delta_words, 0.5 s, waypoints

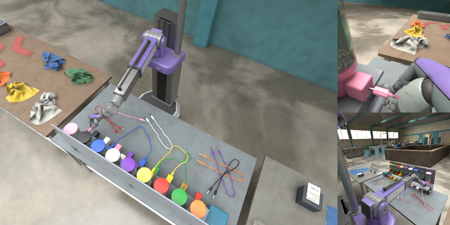R -467 1157 641, -28 84 -47, -86 0 50, 0, tips 14 41 121, 16 58 121, 7 35 81, -9 30 73, -17 31 65. Base. Camera 1309, 5 83 56, 100 -6 0

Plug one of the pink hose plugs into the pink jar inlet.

R left 1 up 1 near 14 tipaway 0t505530484i505473488m500499495r500499493l501500493 B500500500
